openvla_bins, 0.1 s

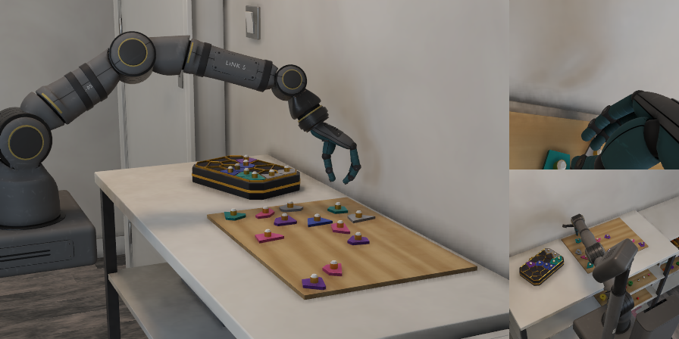R 172 14 1719, 0 97 24, 95 8 -32, 17, tips 13 25 105, 18 54 105, 4 54 106. Base. Camera 513, -1 -97 -24

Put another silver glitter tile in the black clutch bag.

133 136 119 128 128 128 55 128 128 128 128 128 128 128 128 128 128 128 128
